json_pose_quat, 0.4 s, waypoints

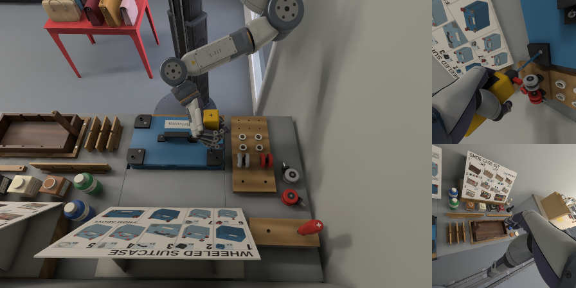R 445 67 466, 0 0 -100, 100 0 0, 96, tips 15 -12 123, 21 106 124, 4 106 125, -13 107 122, -28 104 102. L 336 574 170, -46 79 -41, -87 -29 41, 13, tips 15 -31 122, 26 -79 126, 5 -39 103, -9 -31 91, -20 -35 101. Base. Camera 618 762 723, -38 -30 -87, -63 78 1
{"right": {"position": [0.445, 0.067, 0.466], "rotation": [0.000, -0.707, -0.707, -0.001], "gripper": 0.096, "thumb": [0.015, -0.012, 0.123], "index": [0.021, 0.106, 0.124], "middle": [0.004, 0.106, 0.125], "ring": [-0.013, 0.107, 0.122], "little": [-0.028, 0.104, 0.102]}, "left": {"position": [0.336, 0.574, 0.170], "rotation": [0.157, -0.611, 0.575, 0.520], "gripper": 0.013, "thumb": [0.015, -0.031, 0.122], "index": [0.026, -0.079, 0.126], "middle": [0.005, -0.039, 0.103], "ring": [-0.009, -0.031, 0.091], "little": [-0.020, -0.035, 0.101]}, "base": [0.000, 0.000, 0.000]}

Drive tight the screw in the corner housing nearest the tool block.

{"right": {"position": [0.446, 0.068, 0.466], "rotation": [0.000, -0.707, -0.707, 0.000]}, "left": {"position": [0.336, 0.574, 0.165], "rotation": [0.155, -0.609, 0.577, 0.522], "gripper": 0.000, "thumb": [0.018, -0.067, 0.109], "index": [0.024, -0.064, 0.125], "middle": [0.005, -0.032, 0.095], "ring": [-0.008, -0.024, 0.080], "little": [-0.018, -0.036, 0.101]}}
